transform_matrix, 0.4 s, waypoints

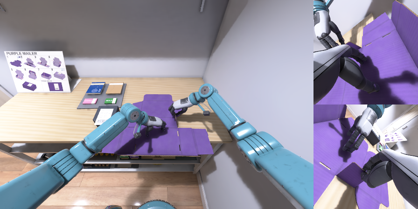R 569 -115 869, 13 9 -99, 9 99 10, 0, tips 17 47 118, 21 59 123, 4 62 123. L 471 9 831, -3 0 -100, -39 92 1, 77, tips 15 -2 125, 21 -95 126, 4 -93 125. Base. Head 0 46. Camera 137 0 1397, 70 0 -72, 0 -100 0
right matrix: -0.988 0.087 0.130 0.569 0.099 0.991 0.088 -0.115 -0.121 0.099 -0.988 0.869; gripper: 0.000; thumb: 0.017 0.047 0.118; index: 0.021 0.059 0.123; middle: 0.004 0.062 0.123
left matrix: -0.919 -0.394 -0.025 0.471 -0.394 0.919 0.004 0.009 0.022 0.013 -1.000 0.831; gripper: 0.077; thumb: 0.015 -0.002 0.125; index: 0.021 -0.095 0.126; middle: 0.004 -0.093 0.125
base: 0.000 0.000 0.000
head: 0.000 0.802

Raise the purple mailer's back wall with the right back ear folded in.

right matrix: -0.995 0.065 0.076 0.570 0.065 0.998 0.004 -0.128 -0.076 0.009 -0.997 0.864; thumb: 0.018 0.061 0.113; index: 0.020 0.042 0.117; middle: 0.004 0.053 0.121
left matrix: -0.986 -0.167 -0.008 0.481 -0.167 0.986 0.001 -0.004 0.008 0.003 -1.000 0.820; gripper: 0.068; thumb: 0.015 -0.008 0.125; index: 0.021 -0.088 0.126; middle: 0.004 -0.088 0.125
